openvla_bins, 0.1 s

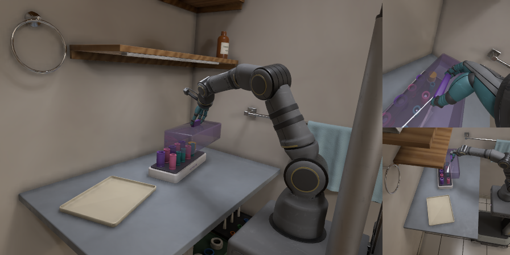R 21 -26 1131, -42 82 38, 45 -17 88, 65, tips 13 2 105, 17 79 106, 3 80 106. Base. Camera 466, 6 -97 -23

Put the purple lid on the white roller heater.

119 130 131 127 128 128 158 128 128 128 128 128 128 128 128 128 128 128 128
